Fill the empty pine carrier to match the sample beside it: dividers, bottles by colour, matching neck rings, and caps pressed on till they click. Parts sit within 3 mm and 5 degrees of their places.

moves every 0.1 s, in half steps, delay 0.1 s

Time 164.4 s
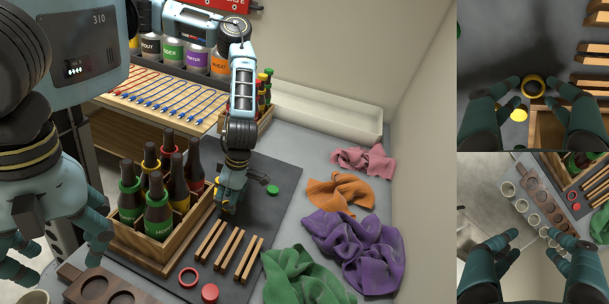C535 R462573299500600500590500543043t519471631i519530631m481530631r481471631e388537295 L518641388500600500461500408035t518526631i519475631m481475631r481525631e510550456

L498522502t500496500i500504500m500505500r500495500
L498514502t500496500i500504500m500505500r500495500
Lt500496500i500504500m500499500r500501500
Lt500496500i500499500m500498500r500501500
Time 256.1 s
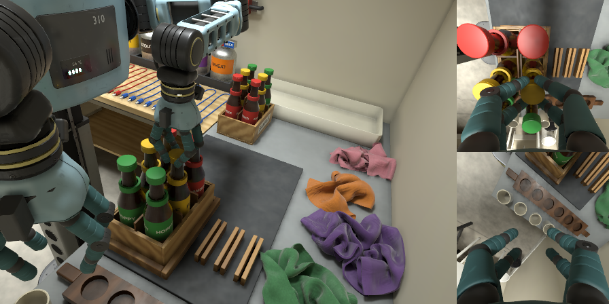C535 R462573299500600500598500519043t518470631i519529631m481529631r481471631e389539295 L484589369500600499591500458005t521509629i519488630m481487630r481513630e505531444

L501518504t498486493i500522488m500523488r500477488
hold
Lt498487494i500523488m500522489r500476488
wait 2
L501512504t499493497i500512495m500511495r500488495
L501510504t499500500i500499500m500499500r500500499
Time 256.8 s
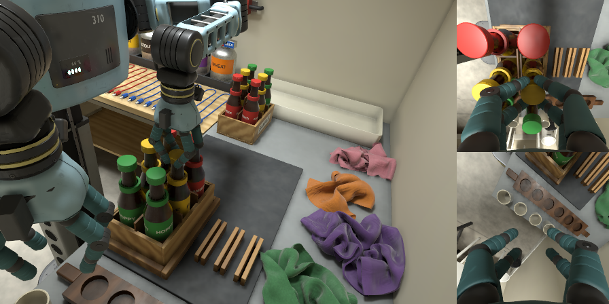C535 R462573299500600500598500519043t518470631i519529631m481529631r481471631e389539295 L484590369500600499591500458006t521509629i519487630m481487629r481514630e505532444

L501506504t500502500i500498500m500498500r500502500
L501500504t500504500i500496500m500496500r500504500
Lt499512501i500490501m500490501r500510501
Lt498516502i500487501m500487502r500513501
Lt498517502i500486501m500486502r500513501
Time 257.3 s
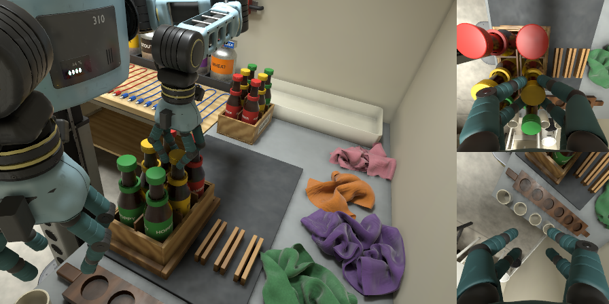C535 R463573299500600500598500519043t518470631i519529631m481529631r481471631e389539295 L485590369500600500591500458024t521520630i519479630m481479630r481521630e505532444

Lt498507501i500494501m500494501r500505501
Lt499501501i500499501m500500501
Lm500503500r500498500
L499496504t500498500
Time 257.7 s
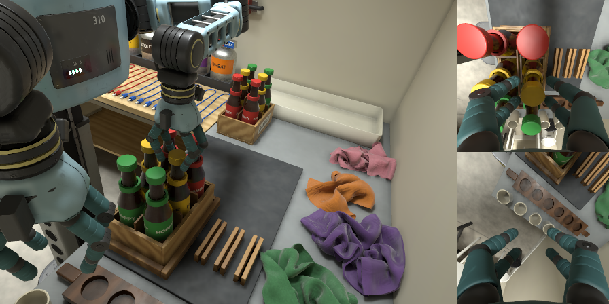C535 R462573299500600500598500519043t518470631i519529631m481529631r481471631e389539295 L485590370500600500591500458037t519526631i519474631m481473631r481527631e505532444

L501480504m500501500
L502460510t500506500i500494500m500494500r500506500
L511440529t500518500i500482500m500482500r500518500
L523426555t500525500i500475500m500475500r500525500
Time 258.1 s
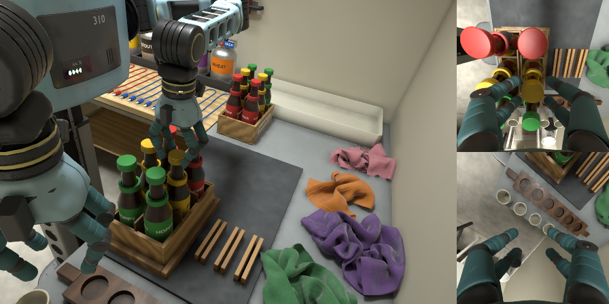C535 R462573299500600500598500519043t518470631i519529631m481529631r481471631e389539295 L485585370500600500591500458047t519532631i519469631m481469631r481531631e506529445

L536418583
L547416602
L551420611
L549424609
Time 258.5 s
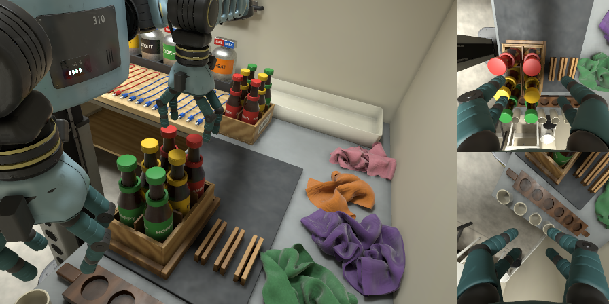C535 R462573299500600500598500519043t518470631i519529631m481529631r481471631e389539295 L492573384500600499591500458085t519551631i519449631m481450631r481551631e508525459

L540440593e502480585
L530456570
L517474544
hold
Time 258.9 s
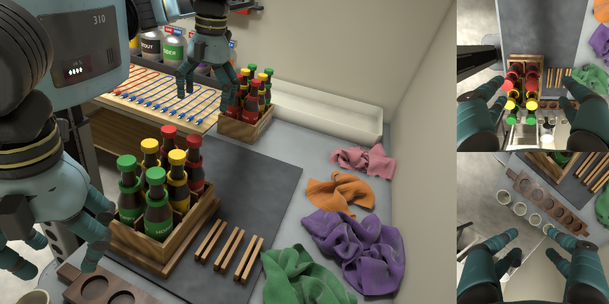C535 R462573299500600500598500519043t518470631i519529631m481529631r481471631e389539295 L497565396500600499591500458086t519551631i519449631m481449631r481551631e509522471

L504494512
hold
hold
hold
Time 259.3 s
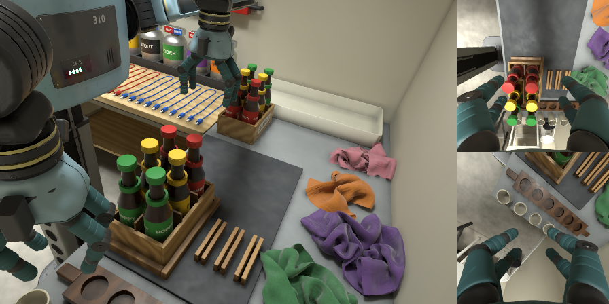C535 R462573299500600500598500519043t518470631i519529631m481529631r481471631e389539295 L498565397500600500591500458086t519551631i519449631m481449631r481551631e509522472

hold
hold
hold
hold
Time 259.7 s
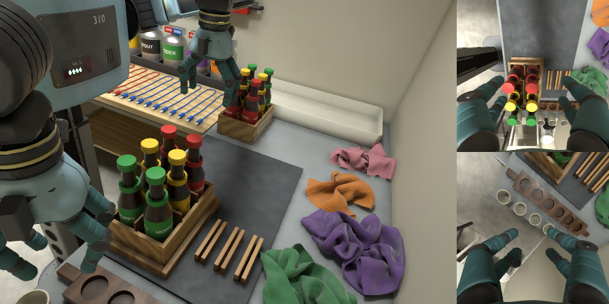C535 R462573299500600500598500519043t518470631i519529631m481529631r481471631e389539295 L498564397500600500591500458086t519551631i519449631m481449631r481551631e509522472

hold
hold
hold
hold
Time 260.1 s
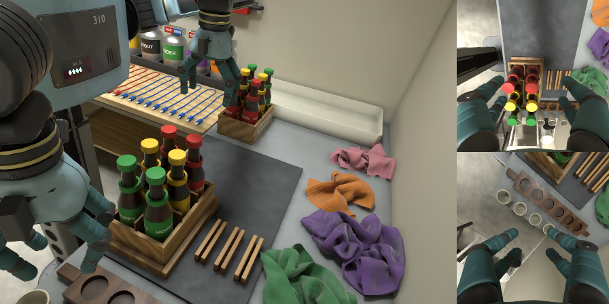C535 R462573299500600500598500519043t518470631i519529631m481529631r481471631e389539295 L498564397500600500591500458086t519551631i519449631m481449631r481551631e509522472

done
